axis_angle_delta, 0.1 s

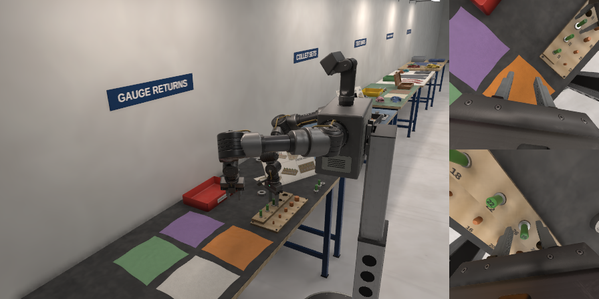R 408 -61 57, 0 0 -100, 83 -55 0, 48. L 502 233 213, 12 -33 -94, -94 -35 0, 42. Base. Camera -165 1491 985, 46 -82 -34, -88 -47 -5

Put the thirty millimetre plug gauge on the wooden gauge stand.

right position: 0.0 -0.1 1.8
left position: 0.0 0.0 0.0
base: 0.0 0.0 0.0
